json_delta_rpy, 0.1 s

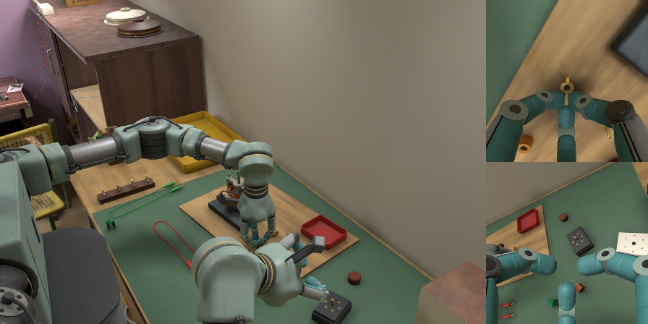R 519 -270 228, 71 34 -62, -33 -61 -72, 24, tips 0 -20 133, 17 10 132, -17 10 132. L 587 69 26, 0 1 -100, 18 98 1, 2, tips 0 9 147, 9 -6 146, -6 -4 146. Base. Camera 201 -777 804, 34 79 -51, 91 -41 -4

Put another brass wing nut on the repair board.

{"left": {"grip": 0.06, "thumb": {"thumb_x": 0.0, "thumb_y": 1.9, "thumb_z": 0.0}, "index": {"index_x": 1.7, "index_y": -1.4, "index_z": 0.1}, "middle": {"middle_x": -1.6, "middle_y": -0.2, "middle_z": 0.0}}}
